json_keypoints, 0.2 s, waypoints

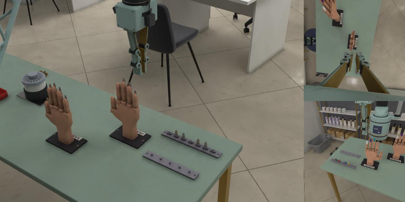R 825 52 1156, 0 1 -100, 100 0 0, 13. Camera -165 -738 1869, 66 50 -56, 58 -81 -3
{"arm": {"points": [824.8, 50.8, 1276.1, 808.0, 51.6, 1156.1, 841.0, 51.5, 1156.1]}}

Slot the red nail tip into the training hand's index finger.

{"arm": {"points": [841.9, -1.5, 1260.1, 825.2, -1.3, 1140.1, 858.2, -1.4, 1140.1]}}
